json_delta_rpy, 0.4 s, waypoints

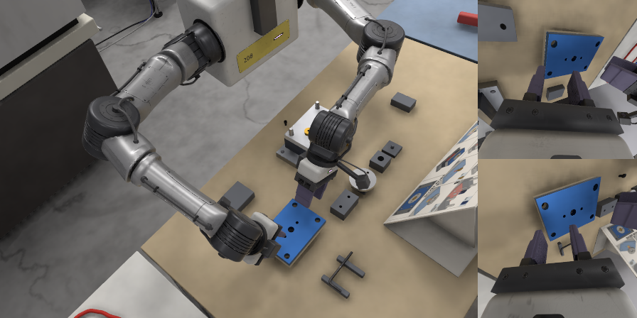R 534 -407 106, -5 45 -89, -10 89 45, 41. L 516 -265 107, 5 -45 -89, 10 -89 45, 41. Base. Camera 880 -633 967, -52 30 -80, 65 74 -15

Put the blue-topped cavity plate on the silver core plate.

{"right": {"position": {"x": -0.4, "y": 2.4, "z": -25.8}, "rotation": {"roll": 0.0, "pitch": 0.0, "yaw": 0.1}}, "left": {"position": {"x": 1.9, "y": -6.9, "z": -26.9}, "rotation": {"roll": 0.2, "pitch": -0.2, "yaw": 0.8}}, "base": {"forward": 0.0, "left": -0.6, "turn_left": 0.0}}
